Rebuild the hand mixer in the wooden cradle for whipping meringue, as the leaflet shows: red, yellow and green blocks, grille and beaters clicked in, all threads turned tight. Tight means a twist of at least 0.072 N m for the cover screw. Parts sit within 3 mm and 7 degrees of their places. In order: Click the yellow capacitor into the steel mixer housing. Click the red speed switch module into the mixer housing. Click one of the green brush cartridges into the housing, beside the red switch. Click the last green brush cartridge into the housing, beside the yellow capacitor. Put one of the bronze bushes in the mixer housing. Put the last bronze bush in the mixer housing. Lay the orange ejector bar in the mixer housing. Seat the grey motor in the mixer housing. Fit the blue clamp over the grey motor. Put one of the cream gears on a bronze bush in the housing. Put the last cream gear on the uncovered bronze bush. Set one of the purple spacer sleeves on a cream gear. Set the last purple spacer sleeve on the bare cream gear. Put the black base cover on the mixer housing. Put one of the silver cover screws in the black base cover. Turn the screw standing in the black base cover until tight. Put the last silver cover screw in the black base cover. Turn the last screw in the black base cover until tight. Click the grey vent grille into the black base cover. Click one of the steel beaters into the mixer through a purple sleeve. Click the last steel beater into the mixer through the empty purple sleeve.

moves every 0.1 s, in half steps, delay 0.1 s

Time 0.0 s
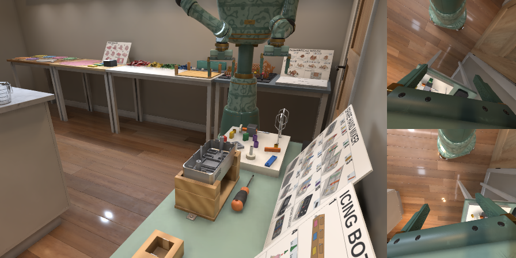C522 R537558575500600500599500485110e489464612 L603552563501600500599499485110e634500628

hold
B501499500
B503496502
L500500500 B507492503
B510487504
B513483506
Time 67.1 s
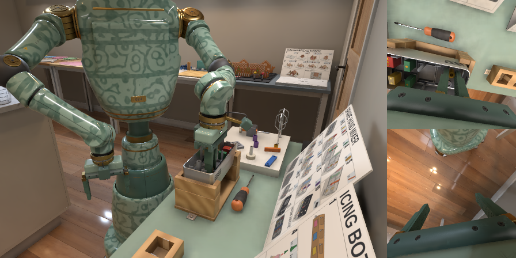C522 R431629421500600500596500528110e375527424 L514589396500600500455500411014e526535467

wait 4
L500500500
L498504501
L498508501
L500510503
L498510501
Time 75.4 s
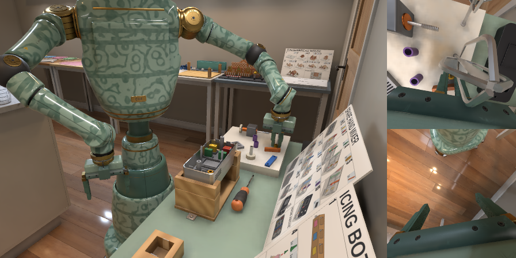C522 R431629421500600500596500528110e375527424 L586609474508598516589500455015e570527531

L500454500
L500424500
L500404500
L500390500
L494390495501502502500
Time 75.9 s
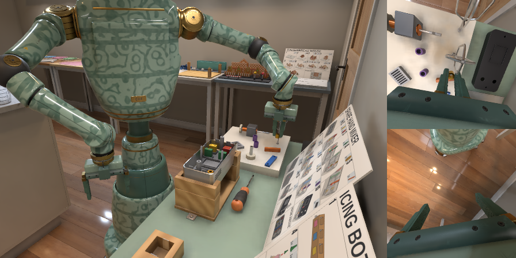C522 R431629421500600500596500528110e375527424 L586591474508599515589500455015e574515535

L469412473501510502500
L441442449501518502500
L427472435500528500500
L425490432500536500500
L425496432500538500500e480550432
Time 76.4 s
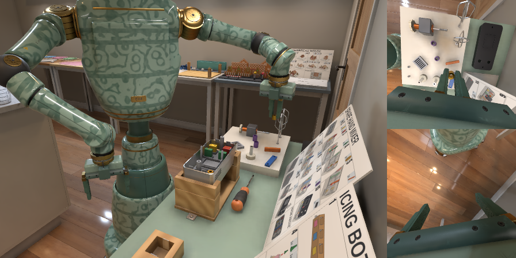C522 R431629421500600500596500528110e375527424 L572575461511599514579500438015e573518525

L422498431500538500500
L422498431500538500500
L423498433500540500500
L423498433500540500500
L423498433498538501500
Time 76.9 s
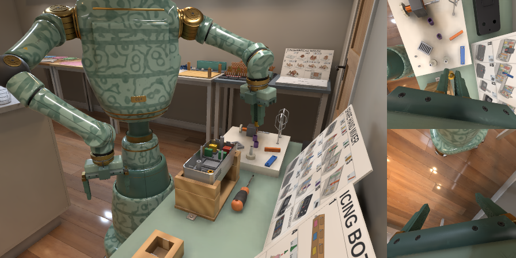C522 R431629421500600500596500528110e375527424 L553574445514598510555501416015e566528505

L423498433498538501500
L423500433497538500500e451524429
L423498433499538498500e444524430
L423498433500538500500
L423498433498538501500
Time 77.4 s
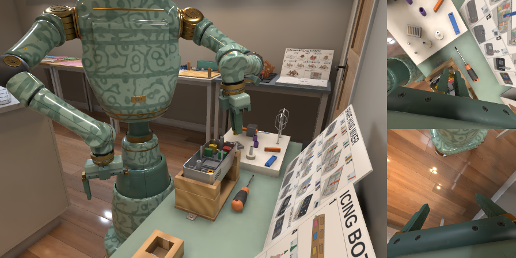C522 R431629421500600500596500528110e375527424 L531574424517598504518501402015e552533486

L425498432497538500500
L423498433497540500500
L423502433497538500500
L426514436497530500500e416514456
L433530443498522501500
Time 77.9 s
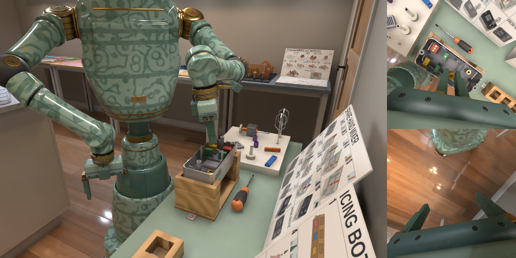C522 R431629421500600500596500528110e375527424 L512575407518598499487501401015e532535470

L458548464
L483558485497504500500
L499550498
L503532500
L501516502
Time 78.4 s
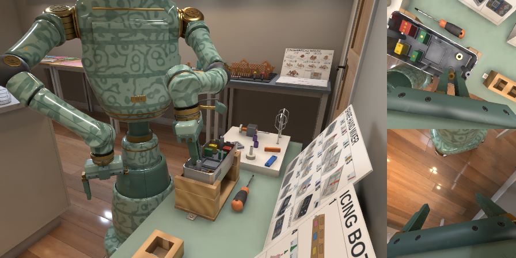C522 R431629421500600500596500528110e375527424 L505587401517598497479501402015e523539469

hold
L501500502
hold
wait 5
L500502500
L500506500
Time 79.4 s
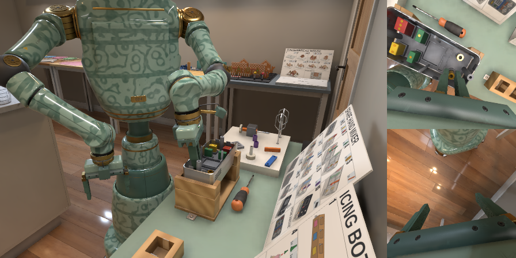C522 R431629421500600500596500528110e375527424 L505588401517598497479501402015e523539469

L500508500499500498500
L500508500
L500506500
L500506500
L500506503
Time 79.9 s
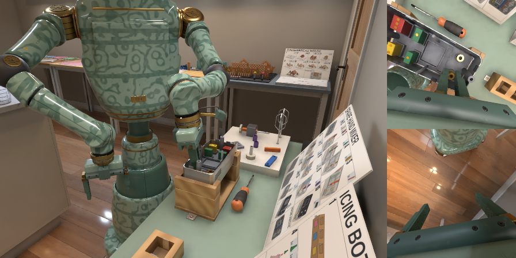C522 R431629421500600500596500528110e375527424 L505590400518598496479500402015e522539469

L500506503
L500506500
hold
hold
hold
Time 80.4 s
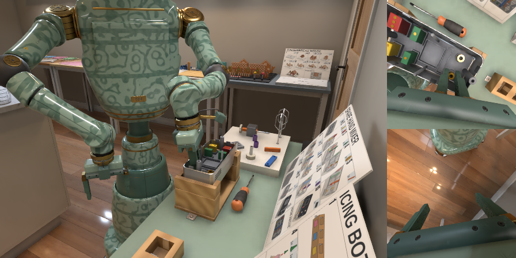C522 R431629421500600500596500528110e375527424 L505592400518598496479500402015e522540469

hold
L501500502500500500510
L501500502500500500508
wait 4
L498480501
L498460501
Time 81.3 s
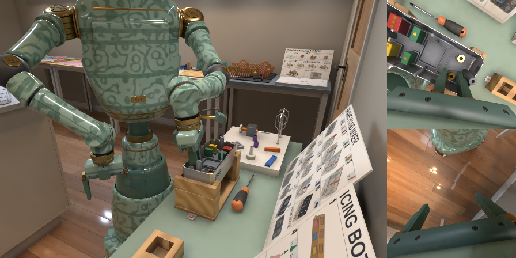C522 R431629421500600500596500528110e375527424 L505591401518598497479500402023e522540469

L500452500
L500454500
L500454500
L502456503
L518458517
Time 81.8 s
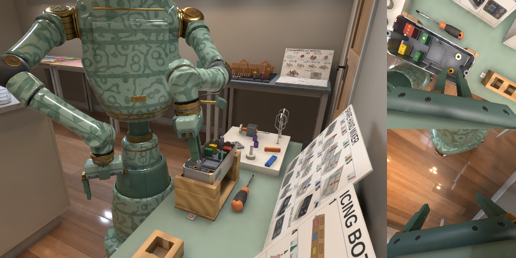C522 R430629421500600500596500528110e375527424 L505578401518598496479500402023e525536468

L537466535501498502500
L559484553501498504500
L574500567502498506500
L579510573503498508500
L579516573503498508500e568518576
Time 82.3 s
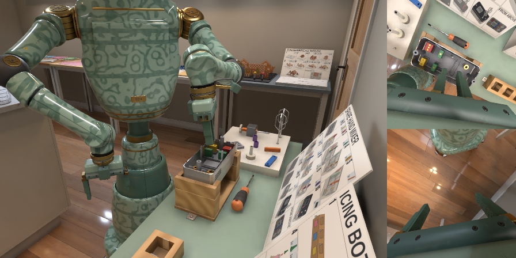C522 R431629421500600500596500528110e375527424 L521574415514599496481499402023e543537480

L579520573502500506500e559518581
L579522573502500506500e555514584
L579526573502498506500e547510585
L578530572504498505500e540508585
L578530572502498506500e535504584
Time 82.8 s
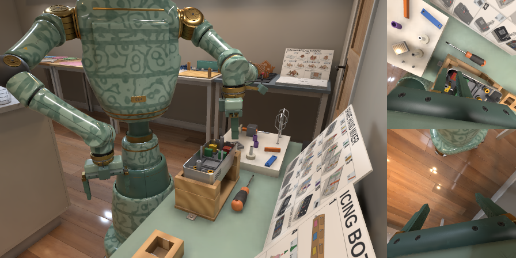C522 R431629421500600500596500528110e375527424 L542581434509600498482499402023e556541503

L576532570502498506500e530500585
L576532570502498506500e526494583
L576530570502498506500e524490580
L576530570502498506500e520486578
L576532570501498504500e515484572
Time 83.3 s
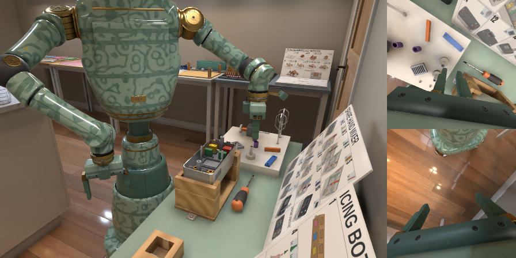C522 R431629421500600500596500528110e375527424 L560588451503600499483500401023e563539525

L571534566501498504500
L562540558
L546544543501500502500
L528546526
L513536513
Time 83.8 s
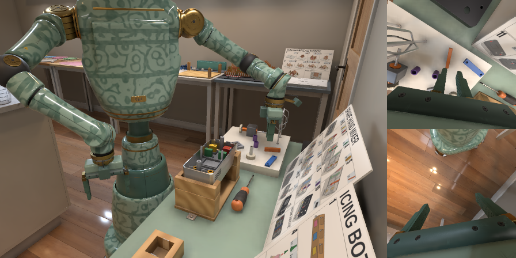C522 R431629421500600500596500528110e375527424 L576600465499600500484500401023e564538536

L502526503
L500512500
hold
hold
hold
L498500501
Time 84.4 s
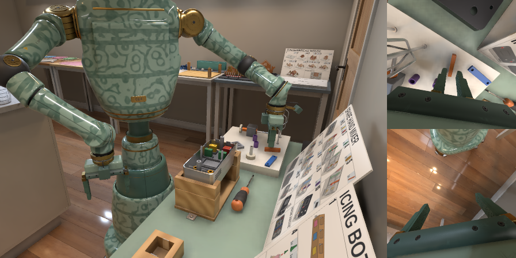C522 R431629421500600500596500528110e375527424 L577604466500600500484500401023e563539536

hold
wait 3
L500510500
L501522502500498500500
L500526503
L500520503
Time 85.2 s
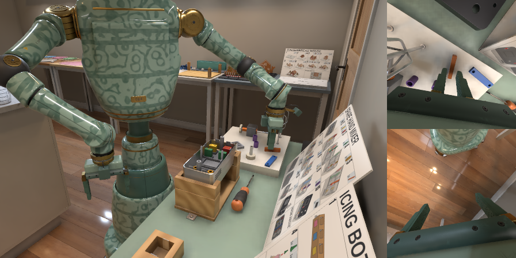C522 R431629421500600500596500528110e375527424 L577607466500600500485500401023e562541536

L500510503
hold
L500500500
hold
L500500500500498500477
hold
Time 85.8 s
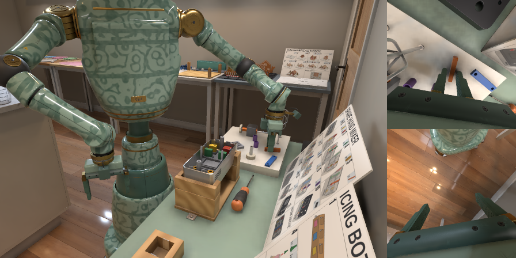C522 R431629421500600500596500528110e375527424 L577609466500600500485500401020e561542536

hold
hold
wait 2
L500480500
L499456498e510484507
L488432491
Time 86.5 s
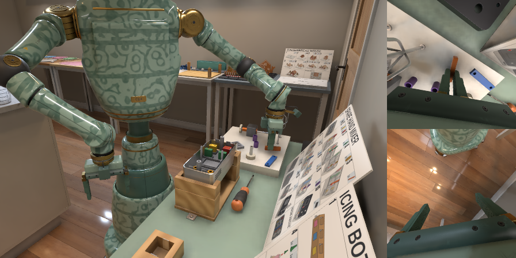C522 R431629421500600500596500528110e375527424 L577603466500600500485500401009e562540536

L475420481500502500500
L454428460500506500500
L435444442501510502500
L425456432501512502500
L422462428501512502500
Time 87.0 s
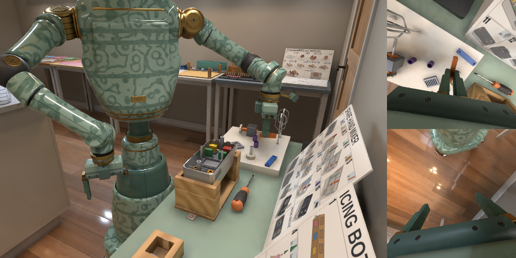C522 R431629421500600500596500528110e375527424 L564588454500600500479500402009e565537527

L421464430500512500500e480516422
L422464431498512501500e476514420
L422464431498512501500
L421466430500512500500
L421468430500512500500
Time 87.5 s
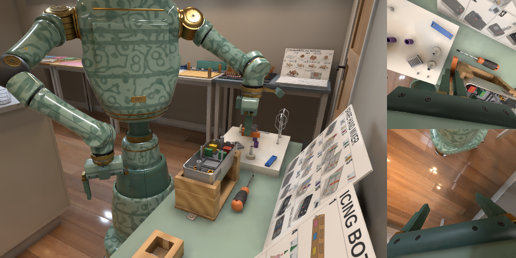C522 R431629421500600500596500528110e375527424 L543579436500600500469500405009e559539504

L419472431500510500500
L419478431498510501500e449498418
L420482428498512501500e439500421
L417488428498512501500
L421498430497510500500
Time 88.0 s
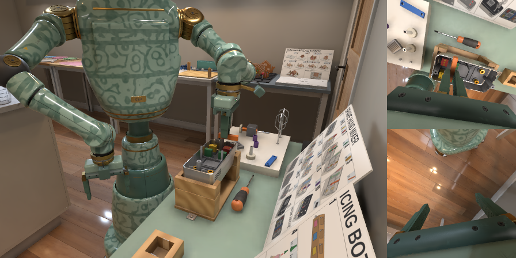C522 R431629421500600500596500528110e375527424 L522574416500600501459501409009e545537482

L431522440497508500500
L446542453
L469556473497502500500
L490558493
L501548502
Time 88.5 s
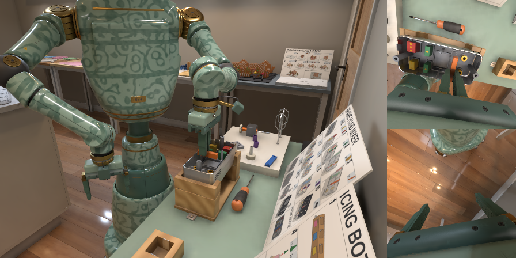C522 R430629420500600500596500528110e375527424 L510584405500600500455500411009e530540474

L502532503
L501516502
hold
hold
hold
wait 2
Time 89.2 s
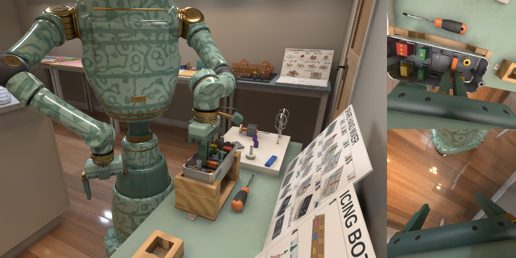C522 R431629421500600500596500528110e375527424 L510589406500600500455500411009e530542475

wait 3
L498502501
L498504501
L500508503
L500510503
L500510500
L500510500
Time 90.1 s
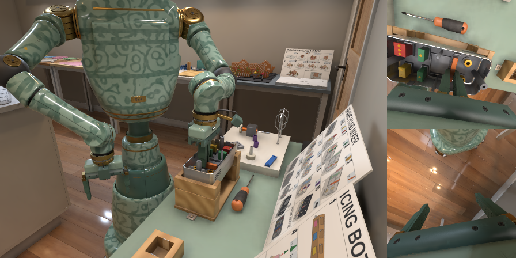C522 R431629421500600500596500528110e375527424 L510591406500600500455500411009e529543475

L500508500
L501504502499500498500
hold
hold
L500500500
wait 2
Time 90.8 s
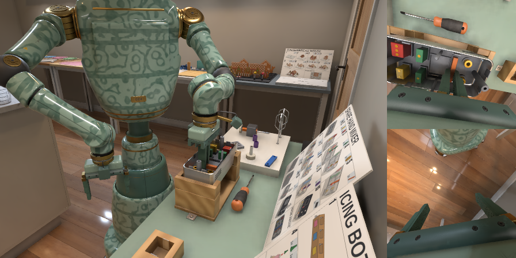C522 R431629421500600500596500528110e375527424 L510592406500600500455500411009e529543475

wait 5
L500500500500500500510
L500500500500500500506
hold
hold
hold
hold
L498494501
L500488503
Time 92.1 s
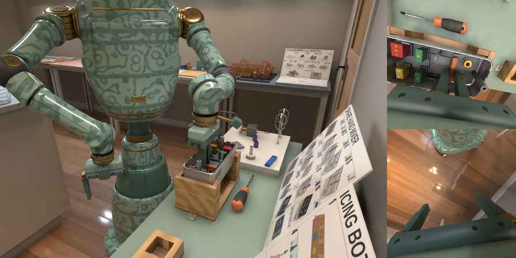C522 R431629421500600500596500528110e375527424 L510591406501600500455500411015e529543475

L501484502
L500486500
hold
L498496501
hold
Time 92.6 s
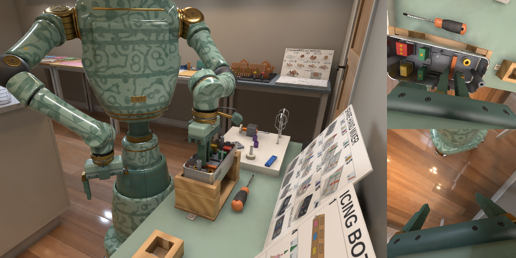C522 R431629421500600500596500528110e375527424 L510589406501600500455500411015e530542475

hold
L500480500500500500538
L502458503
L512438519500498500500
L523432540500492500500
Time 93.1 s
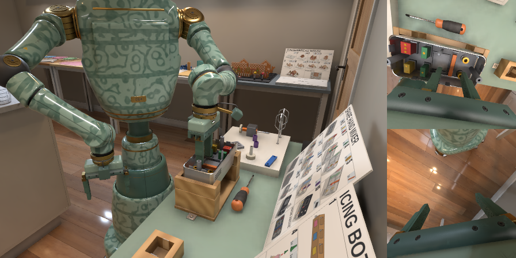C522 R430629420500600500596500528110e375527424 L510583406501600499455500411053e533540475

L536454560501480502500
L546482576503470500500
L548500582503464500500
L546504580503462500500
L545506579504462502500
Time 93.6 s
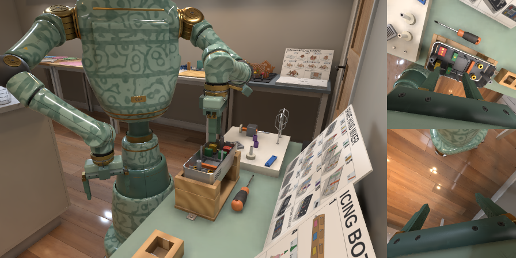C522 R431629421500600500596500528110e375527424 L521575424501600499477499403053e551538490

L545506579503462500500
L545508579501460502500e545494579
L545510579501460502500
L545512579503462500500
L544512577503462500500
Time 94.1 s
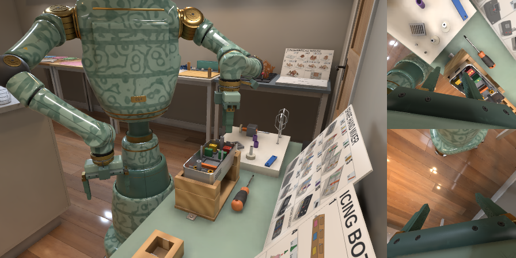C522 R431629421500600500596500528110e375527424 L533577444501600499512499401053e564535511

L544514577501460502500
L547516577501460502500
L546516576501462502500
L546514576502462499500
L544514577502462499500
